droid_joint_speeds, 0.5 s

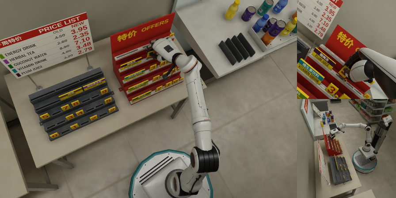R joints 31 7 88 33 47 -67, 704 -231 233, 38 1 -93, 93 1 38, 0, tips 26 75 170, 31 96 181, 4 90 181, -13 47 95, -28 47 89. Torso joints 262. Base. Camera 223 278 1353, 24 -28 -93, -58 -81 9

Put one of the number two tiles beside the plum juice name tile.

[0.01, 0.01, 0.00, 0.02, 0.02, -0.04, 1.00, 0.000, 0.000, 0.000, 0.000, 0.000, 0.000, 0.000, 0.000, 0.000, 0.000, 0.000, 0.000, 0.000, 0.000, 0.000, 0.000, 0.000, 0.000, 0.000]
